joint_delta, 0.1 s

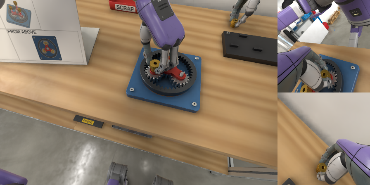R joints 132 31 -102 53 94 -50 10, 749 -214 23, 0 0 -100, 97 24 0, 20, tips 15 29 124, 23 64 125, 7 63 125, -11 43 55. L joints 128 39 -83 106 126 -77 -59, 414 36 65, 0 -1 -100, 57 82 -1, 17, tips 20 -31 124, 24 -65 125, 5 -62 124, -11 -43 56. Torso joints 278. Base. Head 15 60. Camera 189 17 303, 48 13 -86, 26 -96 0

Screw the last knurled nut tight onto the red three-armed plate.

R501501499503499500502485t499511497i499494499m499496498r500500500 L501499500502501496499485t494474489i499514495m500511495r500500500 B500500500
